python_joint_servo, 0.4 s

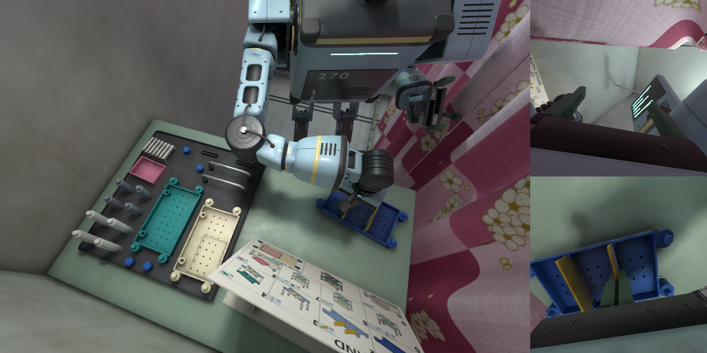R joints 102 13 -86 93 -102 92 -68, 466 -3 35, 0 -1 -100, -54 -84 1, 3. L joints -24 4 3 143 -11 52 104, 252 223 224, 55 -24 80, -81 9 58, 110. Torso joints 431. Base. Camera 741 -231 741, -46 -4 -89, -2 100 -3
right.servo_j([1.779, 0.228, -1.499, 1.624, -1.775, 1.612, -1.186])
right.gripper.move(0.003)
left.servo_j([-0.420, 0.076, 0.051, 2.492, -0.196, 0.902, 1.814])
left.gripper.move(0.110)
torso.move(0.431)
base.move(0.000, 0.000, 0.000)

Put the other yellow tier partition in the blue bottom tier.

right.gripper.move(0.040)
